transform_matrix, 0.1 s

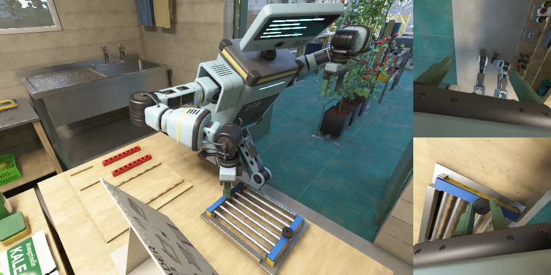R 382 -443 66, 0 1 -100, -74 67 0, 29. L 352 175 275, 0 0 -100, 0 -100 0, 110. Base. Camera 782 -807 597, -70 50 -51, 59 81 -2
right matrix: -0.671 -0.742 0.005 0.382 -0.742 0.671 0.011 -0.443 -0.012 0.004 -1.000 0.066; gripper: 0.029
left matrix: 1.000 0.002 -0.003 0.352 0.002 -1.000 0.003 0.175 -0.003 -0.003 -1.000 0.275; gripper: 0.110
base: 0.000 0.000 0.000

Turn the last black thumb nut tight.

right matrix: -0.502 -0.865 0.002 0.381 -0.865 0.502 0.012 -0.444 -0.012 0.004 -1.000 0.066; gripper: 0.039
